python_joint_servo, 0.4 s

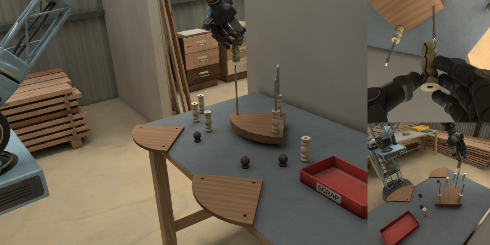R joints -16 45 -16 60 14 48 -95, 1022 126 375, 48 5 -87, -9 100 0, 24, tips 0 -23 175, 30 15 177, 0 24 179, -30 17 177. Torso joints 474. Base. Camera 31 -1014 684, 49 78 -39, 82 -57 -10
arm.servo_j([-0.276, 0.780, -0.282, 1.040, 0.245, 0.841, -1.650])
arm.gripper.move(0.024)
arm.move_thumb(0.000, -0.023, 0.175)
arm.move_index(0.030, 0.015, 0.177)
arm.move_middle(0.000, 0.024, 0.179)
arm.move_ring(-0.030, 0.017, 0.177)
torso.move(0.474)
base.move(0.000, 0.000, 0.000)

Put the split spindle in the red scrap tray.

arm.servo_j([-0.297, 0.815, -0.431, 1.031, 0.222, 1.023, -1.279])
arm.gripper.move(0.009)
arm.move_thumb(0.000, -0.017, 0.173)
arm.move_middle(0.000, 0.015, 0.176)
